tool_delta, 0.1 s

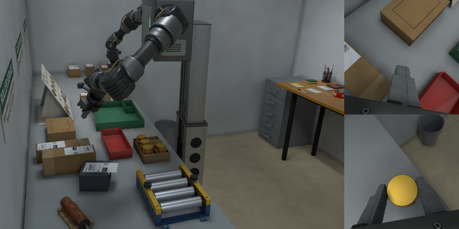R -383 623 2513, 5 77 63, 100 0 -7, 46. L -394 595 1523, -46 81 35, 62 0 79, 0. Base. Camera 1570, 1 35 94, 100 -4 0

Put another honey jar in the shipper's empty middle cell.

R504484459506500492492 L500500500
